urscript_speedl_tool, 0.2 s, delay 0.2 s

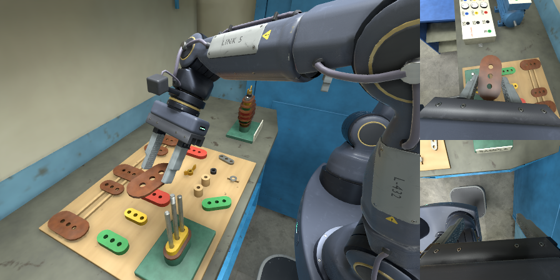R 394 246 723, 0 100 0, 42 0 91, 110. L -93 284 316, -38 81 -45, -78 -1 63, 49. Base. Camera 534, 1 56 83, 100 -2 0

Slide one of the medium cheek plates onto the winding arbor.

speedl(in_tool([-0.002, 0.000, 0.000, 0.00, 0.00, 0.00]), a=5) # right
rq_move(0) # right
speedl(in_tool([-0.020, -0.039, 0.017, 0.21, -0.01, -0.31]), a=5) # left
rq_move(163) # left
set_base([0.000, 0.000, 0.00])
